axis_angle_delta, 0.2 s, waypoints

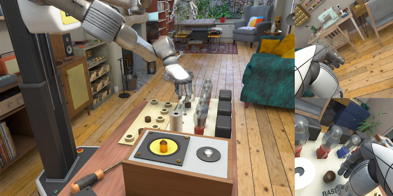R 658 -240 101, 0 0 -100, 57 -82 0, 22, tips 15 32 134, 26 68 135, 7 73 138, -11 43 71. L 679 167 396, 0 0 -100, -100 0 0, 104, tips 9 10 133, 25 -112 135, 7 -113 135, -11 -113 131. Camera 607 -1113 488, -10 91 -40, 99 9 -5

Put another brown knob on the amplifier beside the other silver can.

right position: -4.6 -1.3 0.0; rotation: 0.01 0.54 0.84 0.7; gripper: 3.7; thumb: -0.1 -0.9 0.0; index: 0.0 1.0 0.0; middle: -0.1 0.6 -0.2; ring: 0.0 0.0 0.0
left position: -0.3 -0.1 0.1; rotation: 0.12 -0.95 -0.27 0.1
